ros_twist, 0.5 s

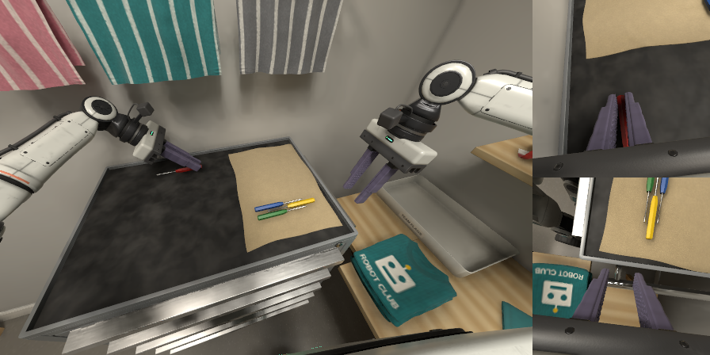R 412 -277 1030, -4 26 -97, 99 15 0, 39. L 624 158 990, 10 -64 -76, -99 -15 0, 13. Base. Head -8 45. Camera 151 -11 1376, 70 -10 -71, -14 -99 0

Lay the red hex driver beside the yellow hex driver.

right_twist: {linear: {x: 0.000, y: 0.000, z: 0.000}, angular: {x: 0.00, y: 0.00, z: 0.00}}
right_gripper: {position: 0.039}
left_twist: {linear: {x: -0.046, y: -0.078, z: 0.042}, angular: {x: 0.00, y: 0.00, z: 0.00}}
left_gripper: {position: 0.010}
cmd_vel: {linear: {x: 0.000, y: 0.000}, angular: {z: 0.000}}
head: {pan: 0.00, tilt: 0.00}
